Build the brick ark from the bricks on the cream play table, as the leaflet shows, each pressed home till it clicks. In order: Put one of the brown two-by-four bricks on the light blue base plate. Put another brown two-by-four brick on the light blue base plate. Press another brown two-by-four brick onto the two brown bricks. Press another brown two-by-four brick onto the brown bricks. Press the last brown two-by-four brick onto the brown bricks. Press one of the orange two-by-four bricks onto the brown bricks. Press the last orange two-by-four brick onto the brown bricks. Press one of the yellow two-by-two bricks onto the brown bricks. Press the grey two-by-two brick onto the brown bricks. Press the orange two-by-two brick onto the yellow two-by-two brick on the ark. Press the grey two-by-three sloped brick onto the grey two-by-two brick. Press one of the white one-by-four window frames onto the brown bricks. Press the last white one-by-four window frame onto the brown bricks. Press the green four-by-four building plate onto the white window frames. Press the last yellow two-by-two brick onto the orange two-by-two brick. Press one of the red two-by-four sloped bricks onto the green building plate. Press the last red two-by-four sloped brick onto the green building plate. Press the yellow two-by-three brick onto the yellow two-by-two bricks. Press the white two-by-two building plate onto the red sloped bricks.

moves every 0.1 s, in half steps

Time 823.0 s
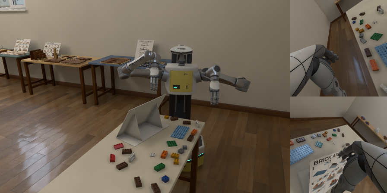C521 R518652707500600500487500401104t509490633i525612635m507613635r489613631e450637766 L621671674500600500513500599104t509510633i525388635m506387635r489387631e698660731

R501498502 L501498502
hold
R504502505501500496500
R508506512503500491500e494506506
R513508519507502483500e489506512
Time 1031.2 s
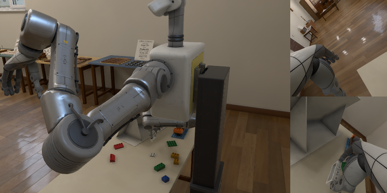C521 R511704611500600500546501589037t513514634i516588635m507548568r489547560e585653566 L404566431500600500592500460104t509510633i525388635m506387635r489387631e460571359

R583484573502498499500t502529494e571464529
R583484573t502529494e570460527
R583482572t502529494e566458527
R583482572t502529494e563458525
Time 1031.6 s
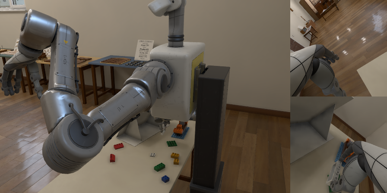C521 R528701627500600500545500589037t513514634i516588635m507548568r489547560e599645573 L404566431500600500592500460104t509510633i525388635m506387635r489387631e460571359

R585482573t502529494i503470494e561454524
R585484571t502529494e558452521
R583484572t502530494e553450520
R583484572t502530494e549450520
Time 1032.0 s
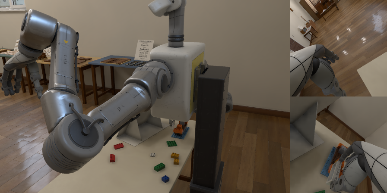C521 R546697642500600500545500589037t513514634i516587635m507548568r489547560e612635578 L404566431500600500592500460104t509510633i525388635m506387635r489387631e460571359

R583486572t502530494e546452518
R583488572t502530494e542454518
R574496564500498500500t502530494
R563504555t502530494
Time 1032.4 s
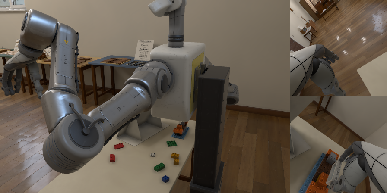C521 R563696657500600499544501590037t513514634i516587635m507548568r489547560e620625582 L404566431500600500592500460104t509510633i525388635m506387635r489387631e460571359

R544514536502500499500t502530494
R526520521t502530494
R511516509t502530494
Rt502530494
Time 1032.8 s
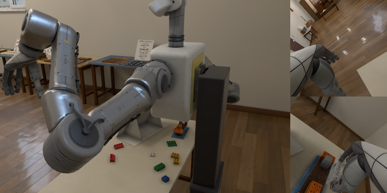C521 R569699663500600500544500590037t513514634i516587635m507548568r489547560e621624583 L404566431500600500592500460104t509510633i525388635m506387635r489387631e460571359

Rt502530494
R499500498t502530494
Rt502530494
Rt502530494
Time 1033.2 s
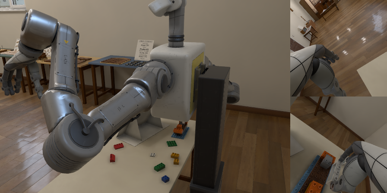C521 R569699663500600500544500590037t513514634i516587635m507548568r489547560e621624582 L404566431500600500592500460104t509510633i525388635m506387635r489387631e460571359

Rt501530494
R499500498t501530494
Rt501530494
Rt501530494
Rt501530494
Rt501530494
R504502499t501530494
R504504499t501530494
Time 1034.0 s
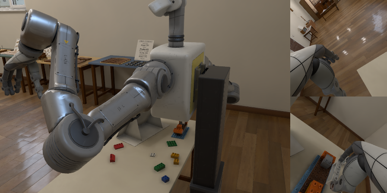C521 R569699662500600500544500590037t513514634i516587635m507548568r489547560e621624582 L404566431500600500592500460104t509510633i525388635m506387635r489387631e460571359

R504514499t501530494
R502528499501500502500t501530494e494506500
R502538499t501530494
R502542499t501530494
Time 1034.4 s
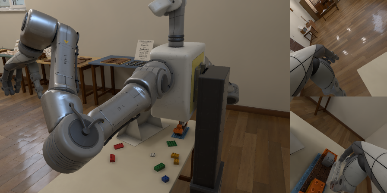C521 R569705662499600500544500590037t513514634i516587635m507548568r489547560e620626582 L404566431500600500592500460104t509510633i525388635m506387635r489387631e460571359

R502536499t501530494
R500522500t501530494
R500510500t501530494
R498504501t501530494
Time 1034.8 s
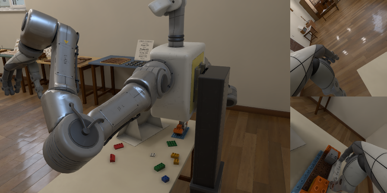C521 R569710662499600500544500590037t513514634i516587635m507548568r489547560e617629581 L404566431500600500592500460104t509510633i525388635m506387635r489387631e460571359

R498502501t501530494
R500504500t501530494
Rt501530494
Rt501530494
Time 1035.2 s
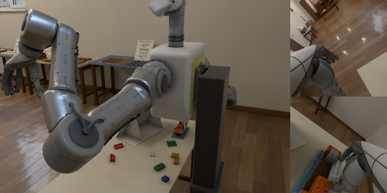C521 R569711662499600500544500590037t513514634i516587635m507548568r489547560e617629581 L404566431500600500592500460104t509510633i525388635m506387635r489387631e460571359

Rt501530494
Rt501530494
Rt500530494
R501504502t500530494
R501508502t500530494
R502512499t500530494
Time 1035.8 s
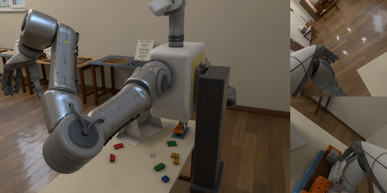C521 R569711663499600501544500590037t513514634i516587635m507548568r489547560e617629581 L404566431500600500592500460104t509510633i525388635m506387635r489387631e460571359

R502518499t500530494
R502518499t500530494i503469494
Rt501531493i504469493
R502510499t501531493i504468493
R502502499t500532493i503468493
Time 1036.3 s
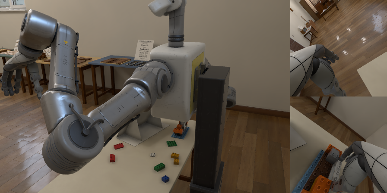C521 R569712662499600501544500590037t513514634i517587635m507548568r489547560e616630581 L404566430500600500592500460104t509510633i525388635m506387635r489387631e460571359

R502498499t501533493
Rt501532493
Rt501532493
Rt501531494i503469494
Rt501530494i503470494
Rt500516498i501484498
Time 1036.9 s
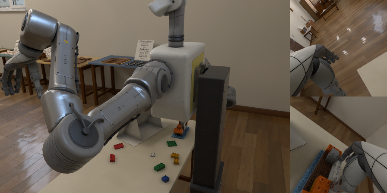C521 R569712662499600500544500590039t512513634i517588635m507548568r489547560e616630581 L404566431500600500592500460104t509510633i525388635m506387635r489387631e460571359

Rt500499500i499500500
hold
Ri500501500
Rt500500499
Rt500499500
Rt499496500i500504500m500500501
Rt499492500i500509500m500499506r500498505
Rt499491500i500511500m500498508
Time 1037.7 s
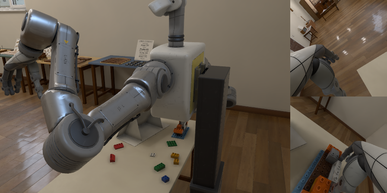C521 R569712662499600500544500590047t512508634i517594636m507548570r489546562e616630581 L404566431500600500592500460104t509510633i525388635m506387635r489387631e460571359

Rt499492500i500509500m500499508r500499506
Ri500504500m500500505r500499506
Rm500501503r500499505
Rm500500502r500499503
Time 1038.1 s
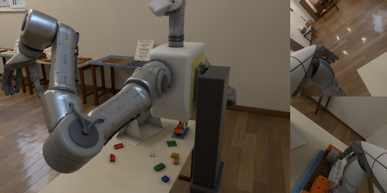C521 R569712662499600500544500590059t510500634i516603636m507547579r489544570e616630581 L404566431500600500592500460104t509510633i525388635m506387635r489387631e460571359

hold
hold
Rr500500501
R501488502
R503468503e516480509
